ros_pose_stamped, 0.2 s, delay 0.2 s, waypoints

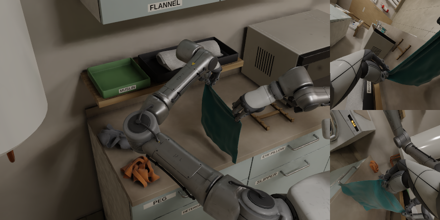R 541 70 241, 48 26 -84, -24 96 16, 0, tips 20 56 130, 27 62 138, 7 54 134, -11 52 132. L 748 121 261, 34 1 -94, -24 97 -7, 0, tips 20 -55 131, 28 -61 136, 6 -55 137, -11 -51 131. Base. Camera -330 543 996, 78 -18 -61, -23 -97 -1
right_pose: {position: {x: 0.5410, y: 0.0696, z: 0.2409}, orientation: {x: -0.093, y: 0.954, z: 0.110, w: 0.262}}
right_gripper: {position: 0.0000}
right_thumb: {thumb_x: 0.0198, thumb_y: 0.0562, thumb_z: 0.1302}
right_index: {index_x: 0.0272, index_y: 0.0625, index_z: 0.1375}
right_middle: {middle_x: 0.0069, middle_y: 0.0539, middle_z: 0.1343}
right_ring: {ring_x: -0.0113, ring_y: 0.0518, ring_z: 0.1315}
left_pose: {position: {x: 0.7479, y: 0.1212, z: 0.2605}, orientation: {x: -0.124, y: 0.977, z: -0.015, w: 0.173}}
left_gripper: {position: 0.0000}
left_thumb: {thumb_x: 0.0196, thumb_y: -0.0552, thumb_z: 0.1306}
left_index: {index_x: 0.0280, index_y: -0.0607, index_z: 0.1361}
left_middle: {middle_x: 0.0060, middle_y: -0.0552, middle_z: 0.1374}
left_ring: {ring_x: -0.0110, ring_y: -0.0509, ring_z: 0.1309}
base: {forward: 0.0000, left: 0.0000, turn_left: 0.000}

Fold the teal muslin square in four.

right_pose: {position: {x: 0.5450, y: 0.0627, z: 0.2276}, orientation: {x: -0.087, y: 0.950, z: 0.120, w: 0.276}}
right_thumb: {thumb_x: 0.0225, thumb_y: 0.0825, thumb_z: 0.1130}
right_index: {index_x: 0.0200, index_y: 0.0335, index_z: 0.1239}
right_middle: {middle_x: 0.0060, middle_y: 0.0446, middle_z: 0.1287}
right_ring: {ring_x: -0.0113, ring_y: 0.0527, ring_z: 0.1315}
left_pose: {position: {x: 0.7509, y: 0.1127, z: 0.2502}, orientation: {x: -0.122, y: 0.977, z: -0.003, w: 0.178}}
left_thumb: {thumb_x: 0.0224, thumb_y: -0.0820, thumb_z: 0.1137}
left_index: {index_x: 0.0207, index_y: -0.0386, index_z: 0.1248}
left_middle: {middle_x: 0.0047, middle_y: -0.0393, middle_z: 0.1278}
left_ring: {ring_x: -0.0110, ring_y: -0.0515, ring_z: 0.1310}
base: {forward: -0.0008, left: -0.0002, turn_left: 0.000}
